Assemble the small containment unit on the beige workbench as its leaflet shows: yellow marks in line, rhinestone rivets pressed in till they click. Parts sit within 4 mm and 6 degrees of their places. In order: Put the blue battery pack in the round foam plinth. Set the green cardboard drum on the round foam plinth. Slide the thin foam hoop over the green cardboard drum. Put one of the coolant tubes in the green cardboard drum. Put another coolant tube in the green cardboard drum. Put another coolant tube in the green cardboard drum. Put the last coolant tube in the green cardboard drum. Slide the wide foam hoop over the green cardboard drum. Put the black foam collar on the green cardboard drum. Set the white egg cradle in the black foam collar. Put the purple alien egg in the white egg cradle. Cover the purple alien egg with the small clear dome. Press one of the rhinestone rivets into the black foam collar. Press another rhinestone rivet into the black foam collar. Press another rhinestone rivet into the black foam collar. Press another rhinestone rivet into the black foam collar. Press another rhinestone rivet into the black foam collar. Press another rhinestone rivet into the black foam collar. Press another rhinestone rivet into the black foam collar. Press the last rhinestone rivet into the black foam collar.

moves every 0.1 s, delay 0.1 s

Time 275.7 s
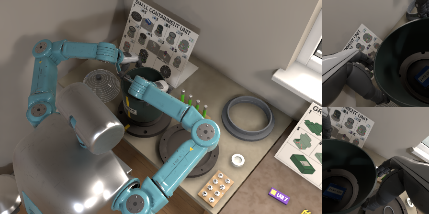C555 R497771457489598515581500559078t510500625i519594625m504593625e537731387 L468771491495600507428501431078t511500624i519405625m504409625e385744490

R496514501t505505501i502495501m500499500 L501515497
R496516501t505509501i502493501m500497500 L501517497500502500500
R496513501t505507501m500498500 L502514497
R497506501t505505501i502495500 L502507497
Rt505502500m500501500
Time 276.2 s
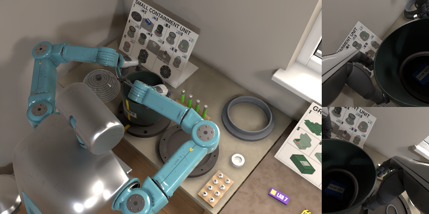C555 R496778456489598515581500559075t510502625i518594626m504591625e538734387 L468778491494600507427501432078t511500624i519405625m504409625e384747490

R498499502t505501500i503497500
Rt505500500m500502500
R498499502501500500500t504499501i503498501 L502500497
R498501502i503499501 L503503498499501499500
R498504502500500500500t505499500m500501500 L503506499
R497505502t505501500i502498500 L502508499499501499500
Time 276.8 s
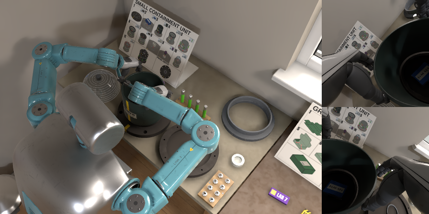C555 R497779456489598515581500558079t510500625i519594626m504593625e538735387 L468779490495600507427501432078t511500624i519405625m504409625e384747490

R497505502t505505500i502495500m500499500 L502507498
R498506502501499500500t504509501i502492500m500497500 L502506497
R498506502t504506501i502494501m500498500 L502507497
R498506502t504503501i502496501 L502507497
R497505502t505501501i502497501m500501500 L502507497
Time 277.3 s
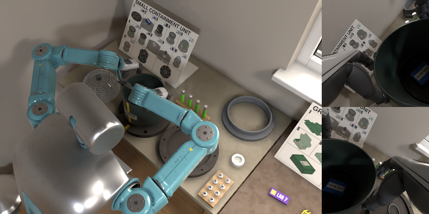C555 R497783456490598514582500558076t510501624i519593625m504591625e537737388 L468783491496600506427501432078t511500624i519405625m504409625e383749490

R497503502t505500501i502498501m500502500 L502504497
Rt505500500i503498500
hold
Rt505504501i503496500m500499500
hold
R499500500t505503501i502497501m500499500 L501500498t504499500i502501500m500499500
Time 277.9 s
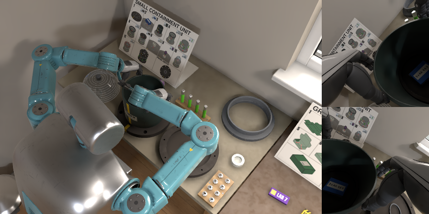C555 R496784457490598515582500558077t510501625i519594625m504592625e538738388 L468784491496600507427501432078t511501624i519405625m504409625e382750490

R501500498t505500501i502500501m500503500 L499500501t504501500i502499500m500496500
R503500496t504495500i502504501m500506500 L497500503t504504500i502497500m500493500
R505500494t503494500i502505500m500507500 L495500506t503505500i501496500m500493500
R505500493t502494499 L494500507i501496500
R505499494e505496494 L495500506i500498500
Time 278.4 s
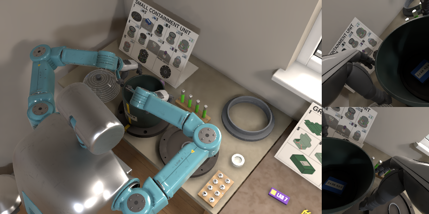C555 R498784454489598515581500558088t515495625i521598626m504599625e540738386 L467784493496600506426501432089t515505624i521401625m504402625e380750489

R504500496t500499500 L496495505
L496483505
L496479505
R500499500 L498487502
hold
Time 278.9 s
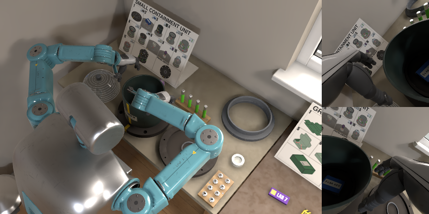C555 R499784453489598515581500558090t515494625i521599625m504599625e541737385 L465778495496600506426501432090t515506624i521400625m504401625e378748489

hold
hold
Le498494500
Le496486499
Le494480498
L500499500e495478497
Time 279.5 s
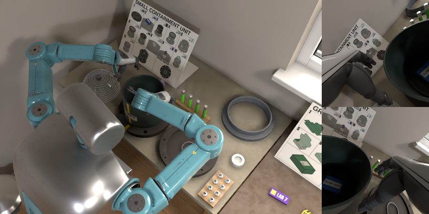C555 R499784453489598515581500558090t515494625i521599625m504599625e541737385 L465778495496600506426501432090t515506624i521400625m504401625e377743488

Le497477496
Le497478496
Le498479496
Re501500500 Le498480495
Le499477494
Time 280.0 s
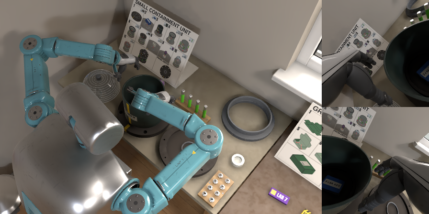C555 R499784453489598515581500558090t515494625i521599625m504599625e541737385 L465778495496600506426501432090t515506624i521400625m504401625e376734487

Le501479494
Le500477493
Le501476492
hold
hold
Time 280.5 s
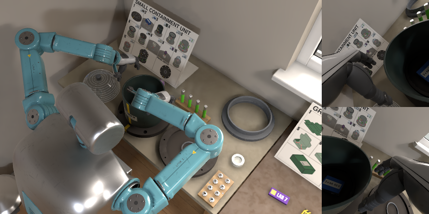C555 R499784453489598515581500558090t515494625i521599625m504599625e541737385 L465778495496600506426501432090t515506624i521400625m504401625e376721483

hold
R502492498 L500493500t500495500i500504500m500504500
R506484496t500501500i500497500m500497500 L500485500t500495501i500503501m500502500e499501500
R514482499501499500500t500504500i500495500m500495500 L500481500t500485502i500509502m500505501e499501500
R522486506502498501500 L500484500500499500500t500498500i500501500m500501500
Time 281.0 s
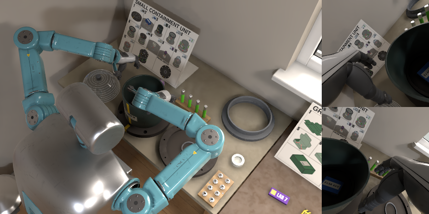C555 R500781452489598515581500558089t515494625i521598626m504599625e541735383 L465775495496600506426501432084t515502624i521403626m504403625e376721483

R533496517503498503500t500503500 L501490500t500490500i500506500m500504500
R541505525503497504500i500498500 Lt500505499i500496499m500501500
R543515528504497504500t500508501i500494501m500497500 L500499501i500499499
R538520526504497503500t500500499i500499500m500499500 Lm500499500
R528522519503497502500t500505500i500497500m500498500e506516494
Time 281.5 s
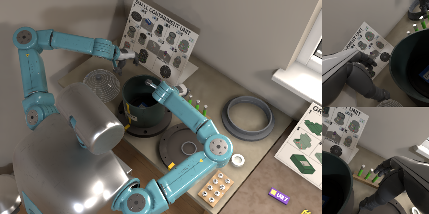C555 R519782463483597520578501562076t515501625i521591626m504593625e548742375 L465771495496600506427501432078t515499625i521406626m504406626e376720483

R518520512503498501500t500497499i500504499m500501500e504511495
R509512506
hold
R500501500m500501500
hold
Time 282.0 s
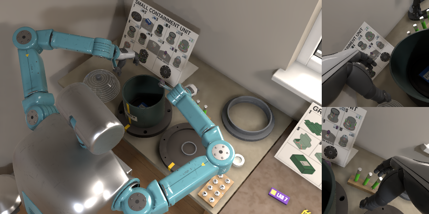C555 R526788467481596522576500564079t515500624i521594625m504594625e549745374 L465771495496600506427501432079t515500625i521406625m504406625e376720483

hold
B501498500
B503490500
B507479500
R502500499500500501500 B511469500
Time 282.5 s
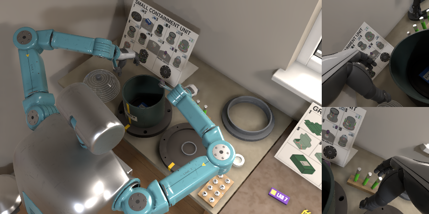C555 R527788466481596522577500564079t515500624i521594625m504594625e551745374 L466771495496600506427501432079t515500625i521406625m504406625e377720482

B514460499
B516452499
L501500499 B518445499
B520441500
B521439500
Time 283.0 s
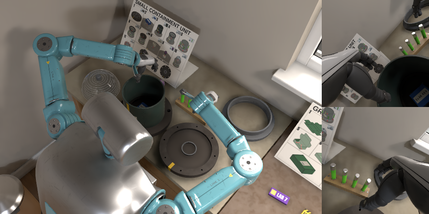C555 R550788456481596522577501564079t515500624i521594625m504594625e573745364 L489771485496600506427501432079t515500625i521406625m504406625e400720472

B521438499
B520440499
B519443499
B517448499
B515455500
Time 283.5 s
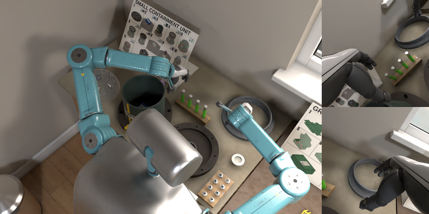C555 R585788441481596522577501564079t515500624i521594625m504594625e611745347 L525771469496600506427501432079t515500625i521406625m504406625e438720456

B512463500
B509473500
B506483500
hold
hold
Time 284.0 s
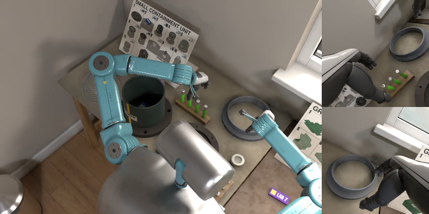C555 R601788434481596522577501564079t515500624i521594625m504594625e624745341 L540771463496600506427501432079t515500625i521406625m504406625e450720451

hold
hold
hold
hold
hold
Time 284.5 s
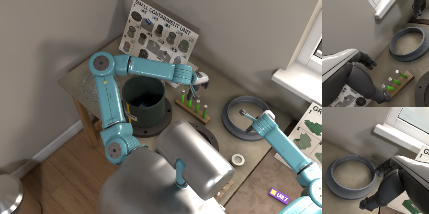C555 R600788434481596522577501564079t515500624i521594625m504594625e623745341 L539771463496600506427501432079t515500625i521406625m504406625e450720451

R508502504 L508503505499500499500
R517504509501499501500 L518506510498499498500
R527510515502498502500 L528513516496498497500
R534515518503498503500 L534519520494497494500
R538522520503497503500 L537526523492497492500e529512509
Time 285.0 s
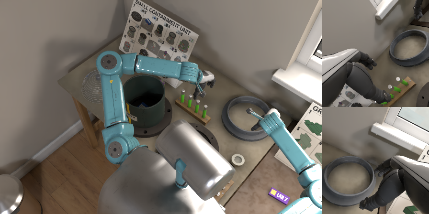C555 R610792440478595524575501566079t515500624i521594625m504594625e623748341 L550776468500600500428500430079t515500625i521406625m504406625e459722453

R538527521504497503500 L538530524492496492500e531515509
R534531518504497503500e496512503 L538533524492496492500e532517508
R527532515504497503500e493518507 L538534523492496491500e532521507
R518529510503498502500 L536535523493496490500e530524505
R509525505 L535536522493496490500
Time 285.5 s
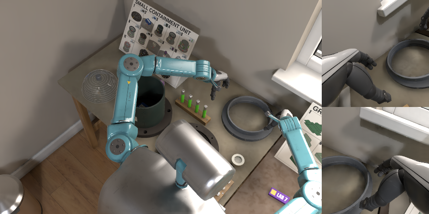C555 R626807448471592527572502570080t515500624i521594625m504594625e621758344 L571792480515598485433499426079t515500625i521406625m504406625e476731457

R503514501501500501500 L533536520493496491500
L529536518494496492500
L520531513496497494500
L511525507498498496500
L505513503
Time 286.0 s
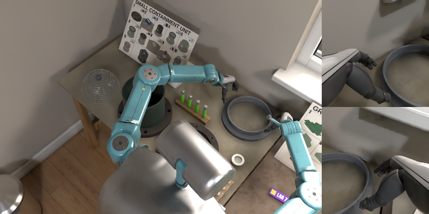C555 R627810448470591528572502570080t515500624i521594625m504594625e620760344 L583808486526594477437498422079t515500625i521406625m504406625e487744456

L502505501500500499500
hold
hold
hold
R499509501 L501508499
R498517502 L501517498
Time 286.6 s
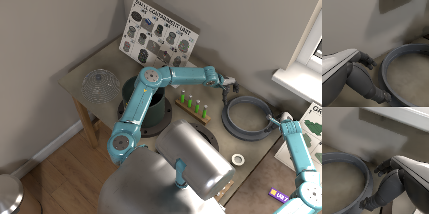C555 R627810448471591528572502570080t515500624i521594625m504594625e620760344 L584810487527593477437499422079t515500625i521406625m504406625e489747456

R497521502 L502521498e505507499
R498519501 L501518498
R497511502 L503510497
R495503504 L505504496
R494500505 L506500495
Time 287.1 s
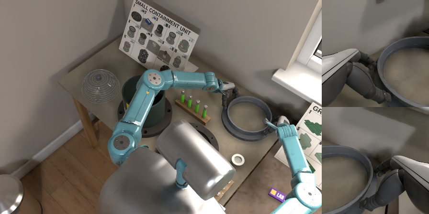C555 R625818449470591528572502570080t515500624i521594625m504594625e618764346 L586818485527593477437499422079t515500625i521406625m504406625e492750456

R494501505 L506500495
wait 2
Rt503500501i501499501 Lt504501500i502500500
Rt504501501 Lt505501500
hold
R496495502t505501500i502498500 L503495497t506500501i502501501
